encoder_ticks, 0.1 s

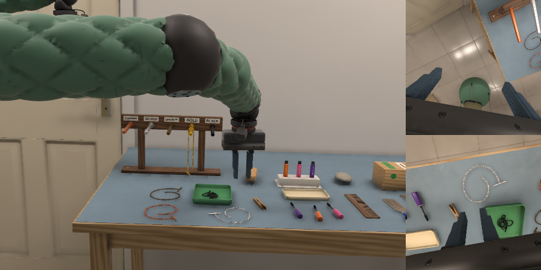R joints 94 34 -110 62 -80 74 -17, 1005 -337 110, 2 -1 -100, -69 73 -2, 24. L joints 103 42 -89 93 99 -98 52, 834 216 386, 0 0 -100, 0 -100 0, 110. Torso joints 680. Camera 113 -917 469, 76 61 -23, 63 -77 3
3116,2435,791,2757,1141,2895,1859,24,3217,2531,1030,3109,3180,930,2635,110,680

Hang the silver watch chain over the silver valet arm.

3108,2453,781,2758,1149,2884,1930,24,3217,2530,1030,3109,3179,931,2635,110,681
